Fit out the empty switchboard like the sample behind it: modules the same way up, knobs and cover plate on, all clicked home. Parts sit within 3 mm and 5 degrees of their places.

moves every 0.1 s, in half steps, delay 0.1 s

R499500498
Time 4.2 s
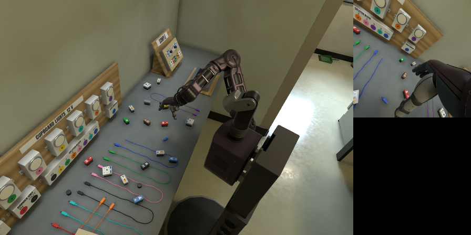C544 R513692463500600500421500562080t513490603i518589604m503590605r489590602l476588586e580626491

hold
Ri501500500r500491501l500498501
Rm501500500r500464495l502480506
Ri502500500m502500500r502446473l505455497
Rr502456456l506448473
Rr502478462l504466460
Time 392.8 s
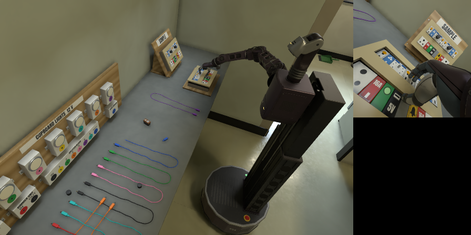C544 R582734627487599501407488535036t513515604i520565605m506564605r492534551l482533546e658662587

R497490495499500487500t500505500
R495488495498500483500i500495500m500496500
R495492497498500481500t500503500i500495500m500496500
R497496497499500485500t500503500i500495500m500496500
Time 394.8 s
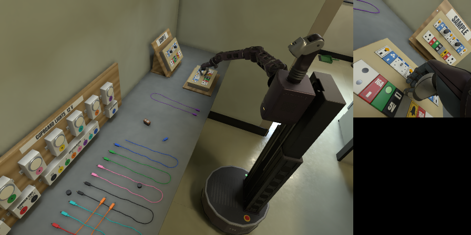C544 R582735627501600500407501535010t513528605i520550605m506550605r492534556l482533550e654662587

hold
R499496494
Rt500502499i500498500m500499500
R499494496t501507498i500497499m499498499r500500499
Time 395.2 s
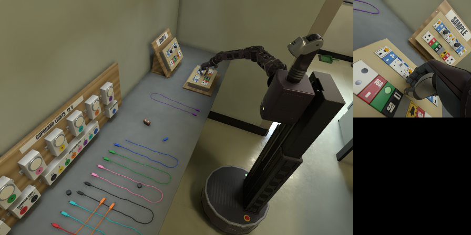C544 R582734627501600500407501535008t512529605i520550605m506550605r492534556l482533550e654661587

R501490496t500503500i500497500m500497500r500499500
R501490496501502502500t501506498i499498499m500498499r500500499
R501498496t501511496i499495498m500496498r500500498l500500498
R501506496t500498500i500500501m500499500r500501500l500501500
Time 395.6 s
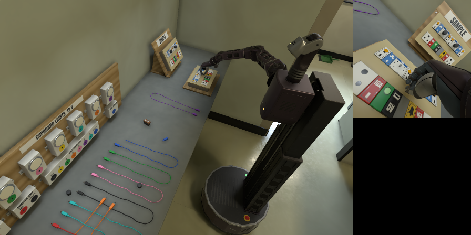C544 R582733627500600501407500536000t513534603i519547605m505547604r492534555l482533550e655661587

R501510496t499495502i501501501m500500501r500500501l500500501
R501512496m500501502l500500501
R500512498
R499510498
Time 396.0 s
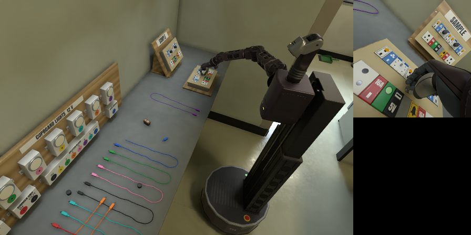C544 R582735627500600501407500536002t512532604i520547605m505547605r492534555l482533550e654662587

R499512496
R499518498
R499522498
R499526498
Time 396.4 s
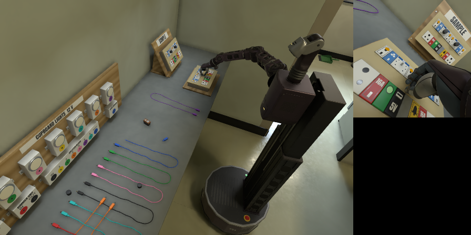C544 R582735627499600501407499537002t513532604i520547605m505547605r492534556l482533550e654662587

R499532498499498498500
R499536498
R499540498
R499544498
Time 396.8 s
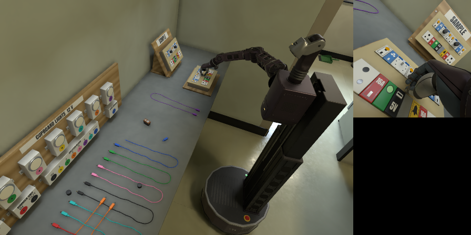C544 R582736627499600501407499536002t512532604i520547605m505547605r492534556l482533550e653663587

R495506505498500500500
hold
hold
Rm500501500
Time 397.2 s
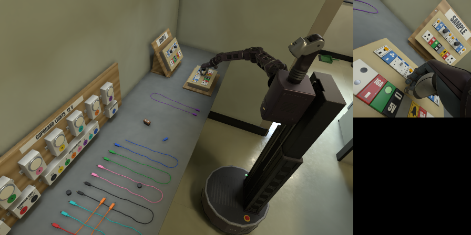C544 R581736628499600499407499537004t514530605i520547605m505546605r492534556l482533550e653663587

hold
hold
R499496498t498497500i500503500m500503500
R499486498
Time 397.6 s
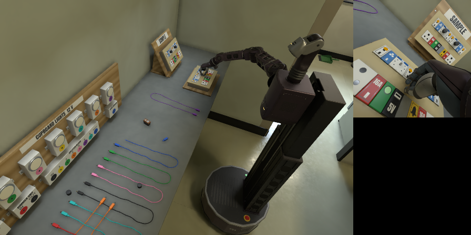C544 R582736627499600500407499537003t514531605i520547605m505547605r492534556l482533550e653663587

R499484498502500500500
Rt500499500
hold
hold
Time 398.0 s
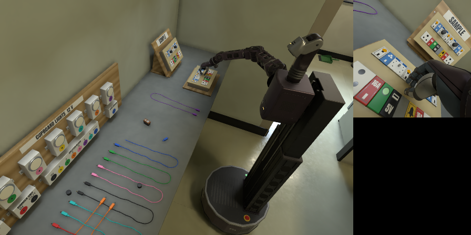C544 R582734627499600500407499536009t512528605i520550605m505550605r492534556l482533550e654662587

hold
R500492498
R500482498t501495500i500506500m500506500
R499464498500500498500t501486500i500515500m500515500
R499452498
